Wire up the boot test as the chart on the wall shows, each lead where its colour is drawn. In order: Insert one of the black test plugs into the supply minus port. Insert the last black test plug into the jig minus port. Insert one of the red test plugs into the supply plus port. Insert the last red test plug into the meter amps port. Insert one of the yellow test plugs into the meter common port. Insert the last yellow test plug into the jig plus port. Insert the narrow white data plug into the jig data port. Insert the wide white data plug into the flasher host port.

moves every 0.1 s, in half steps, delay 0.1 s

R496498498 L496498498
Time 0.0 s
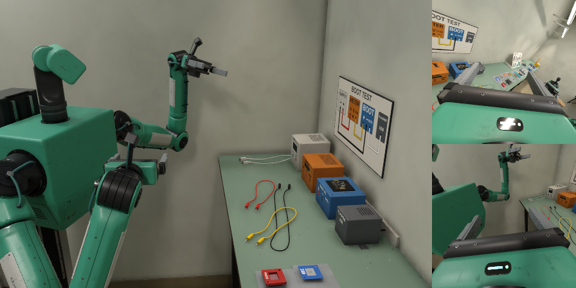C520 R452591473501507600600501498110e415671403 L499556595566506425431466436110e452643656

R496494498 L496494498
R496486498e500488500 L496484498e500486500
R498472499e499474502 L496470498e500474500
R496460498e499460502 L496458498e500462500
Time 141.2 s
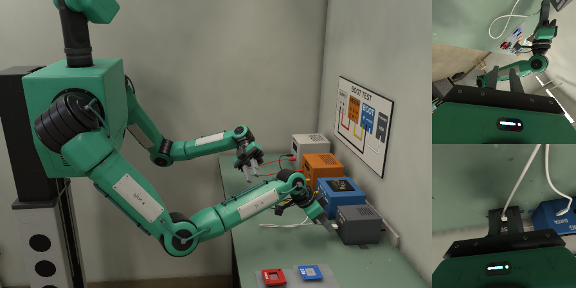C520 R589669509562578506492499600015e472646467 L530644547508538408567430477025e443649627

hold
hold
hold
R503494495499502496500
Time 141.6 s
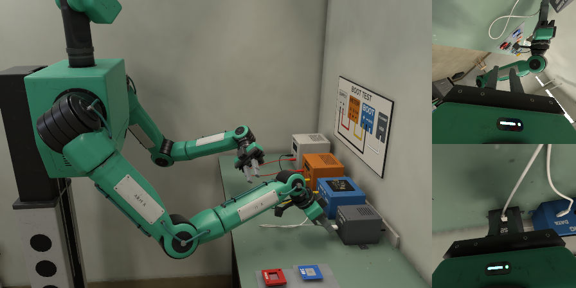C520 R589670509563577506492499600015e472647467 L530644547508538408567430477025e443649627

R501494494501502494500
R498494494
hold
hold
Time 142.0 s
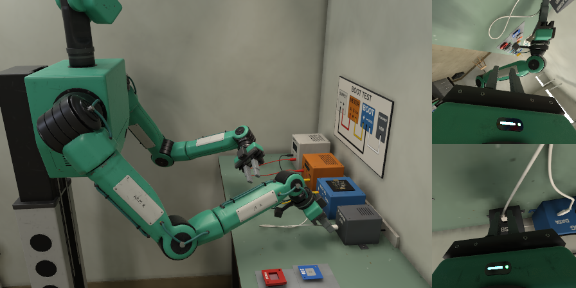C520 R589669509565576505493499600015e471647467 L531644547508538408567430477025e443649627

hold
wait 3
R494498499
hold
hold
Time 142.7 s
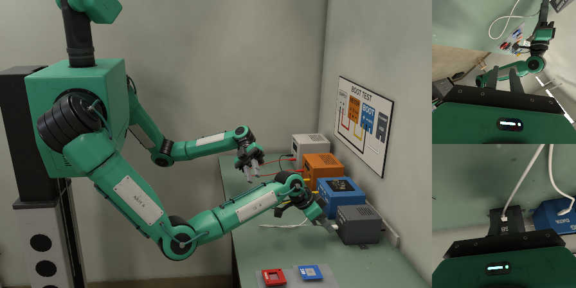C520 R589669509565576505493499600015e470648467 L531644547508538408567430477025e443649627

hold
R490498498
R483498498
R483500504498500501500
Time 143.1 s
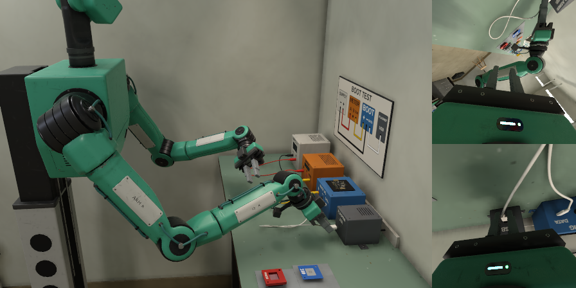C520 R587669509565576505493499600015e469649466 L531644547508538408567430477025e443649627

R486502511
R492500509498500501500
hold
hold
